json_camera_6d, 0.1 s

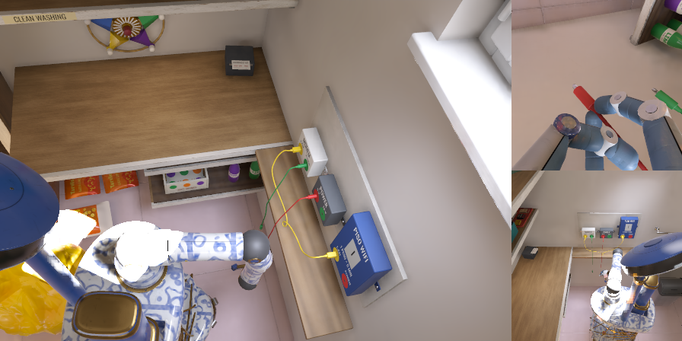R 24 342 1756, 20 -19 96, 28 -93 -24, 14, tips 0 27 99, 9 1 140, -8 1 140. Base. Camera 2236, 11 -51 -85
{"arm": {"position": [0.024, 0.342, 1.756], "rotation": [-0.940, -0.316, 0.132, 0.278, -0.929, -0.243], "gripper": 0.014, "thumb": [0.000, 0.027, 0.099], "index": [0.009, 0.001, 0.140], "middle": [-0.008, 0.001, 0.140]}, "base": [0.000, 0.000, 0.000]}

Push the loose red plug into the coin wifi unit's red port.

{"arm": {"position": [0.029, 0.367, 1.724], "rotation": [-0.958, -0.236, 0.162, 0.205, -0.961, -0.186], "gripper": 0.000, "thumb": [0.000, 0.027, 0.099], "index": [-0.002, 0.000, 0.134], "middle": [0.002, 0.001, 0.135]}, "base": [0.000, 0.000, 0.000]}
